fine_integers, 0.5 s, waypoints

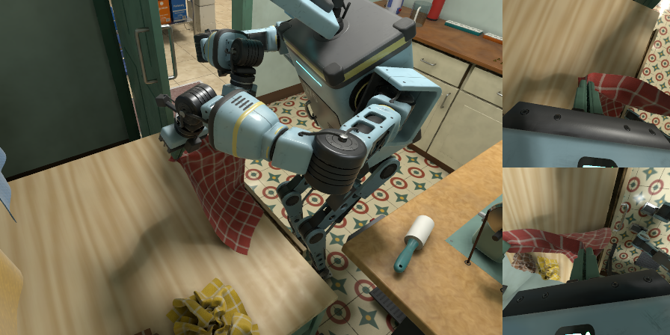R 413 36 408, 23 17 -96, -78 -56 -28, 2. L 597 121 411, 24 -37 -90, -91 -41 -7, 2. Base. Camera 660 801 974, -28 -68 -68, -94 34 4
41315,3560,40765,-25645,13136,-1832,232,59671,12088,41060,24165,-15824,6137,194,0,0,0

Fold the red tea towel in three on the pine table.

41021,2833,48526,-24792,12961,-1840,0,59483,11703,48906,23785,-15827,7073,0,0,-12,-6
